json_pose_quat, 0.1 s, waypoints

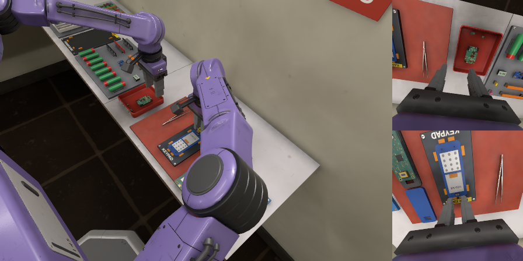R 566 15 828, 0 0 -100, 9 100 0, 20. L 549 224 864, 0 0 -100, 9 100 0, 50. Base. Camera 215 -264 1406, 46 39 -80, 71 -70 6
{"right": {"position": [0.566, 0.015, 0.828], "rotation": [0.002, -0.043, -0.999, 0.000], "gripper": 0.020}, "left": {"position": [0.549, 0.224, 0.864], "rotation": [0.000, -0.045, -0.999, 0.000], "gripper": 0.050}, "base": [0.000, 0.000, 0.000]}

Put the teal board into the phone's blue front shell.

{"right": {"position": [0.532, -0.010, 0.848], "rotation": [0.001, -0.042, -0.999, -0.001], "gripper": 0.050}, "left": {"position": [0.548, 0.225, 0.864], "rotation": [-0.001, -0.040, -0.999, 0.003]}, "base": [0.000, 0.000, 0.001]}
